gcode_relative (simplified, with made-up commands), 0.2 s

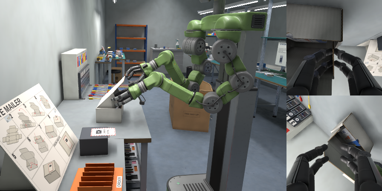R 495 -113 205, 84 -6 -54, -34 72 -61, 32, tips 18 -24 147, 18 24 147, -18 24 147, -18 -23 146. L 591 49 121, 87 -8 -48, 8 100 -2, 0, tips 19 4 147, 18 -10 146, -18 -8 147, -18 6 146. Base. Camera 639 1260 478, -16 -95 -26, -99 16 3

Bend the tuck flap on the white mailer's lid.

T1 G91 G1 X0.7 Y12.2 Z17.9 A-9.8 B2.5 C6.3 S32.0
